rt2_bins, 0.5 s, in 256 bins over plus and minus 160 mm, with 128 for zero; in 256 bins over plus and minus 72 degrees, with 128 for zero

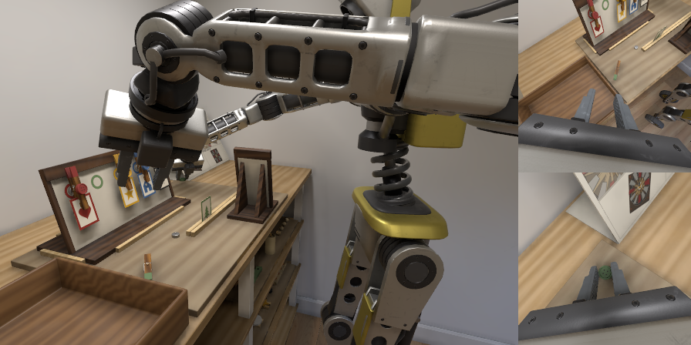R 630 -373 50, 35 -54 -77, -84 -54 0, 23. L 459 375 275, 43 -45 -78, -87 -44 -22, 34. Base. Camera 277 785 406, 5 -96 -27, -100 -6 2

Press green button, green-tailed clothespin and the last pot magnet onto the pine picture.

0 102 205 149 132 133 161 255 128 128 128 128 128 128 176 128 128 128
